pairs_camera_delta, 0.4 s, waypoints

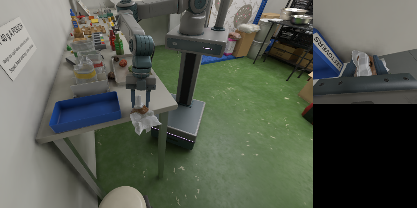R -65 3 581, -7 91 41, 99 1 14, 44. Base. Camera 1236, 0 -75 -66

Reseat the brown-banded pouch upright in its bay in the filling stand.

position x=+0 y=+0 z=+0 rotation rx=-0.1 ry=+0.2 rz=+0.2 grip=-6 | base forward=+0 left=+0 turn_left=+0.0
